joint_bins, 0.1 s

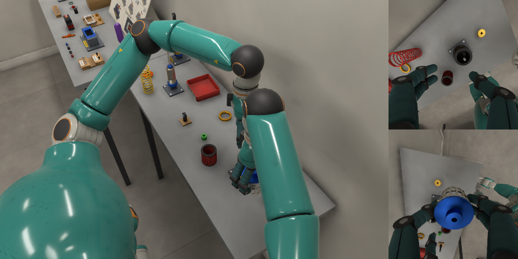R joints 139 52 -72 93 114 -103 -126, 473 -53 187, 1 0 -100, -93 -37 -1, 50, tips 0 -34 145, 12 33 146, -12 34 147. L joints 150 57 -95 88 -58 93 -60, 513 93 179, 0 1 -100, -51 -86 -1, 60, tips 0 39 146, 12 -38 147, -12 -38 147. Torso joints 349. Base. Camera 240 -401 826, 18 64 -75, 94 -34 -7

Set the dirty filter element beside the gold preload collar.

127 132 129 132 129 127 128 72 128 128 128 128 128 128 128 128 128 125 126 128 130 126 123 129 122 128 128 128 128 128 128 128 128 128 128 128 128 128
